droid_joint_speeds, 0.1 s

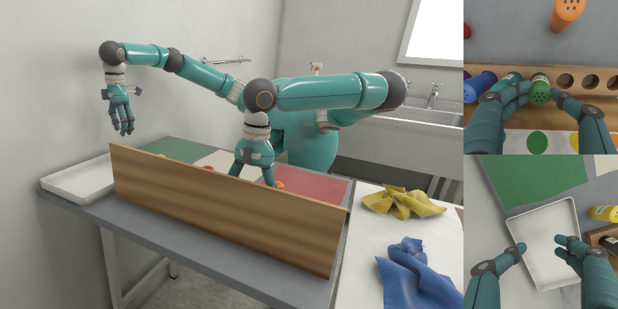R joints 141 57 -106 57 119 -94 -65, 638 -243 141, -2 -1 -100, -2 100 -1, 44, tips 0 -31 146, 12 29 147, -12 30 147. L joints 140 74 -105 85 -66 85 142, 577 274 94, 2 0 -100, -27 96 -1, 27, tips 0 22 145, 12 -21 146, -12 -23 147. Torso joints 356. Base. Camera 1008 612 425, -68 -63 -38, -70 72 5

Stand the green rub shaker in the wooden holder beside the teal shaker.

[0.00, 0.00, 0.00, 0.00, 0.00, 0.00, 0.00, 0.65, 0.000, 0.000, 0.000, 0.000, 0.000, 0.000, 0.000, 0.000, 0.000, 0.00, 0.00, 0.00, 0.00, 0.00, 0.00, 0.00, 0.76, 0.000, 0.014, 0.000, 0.000, -0.012, 0.000, 0.000, -0.012, 0.000, 0.000, 0.000, 0.000, 0.00]
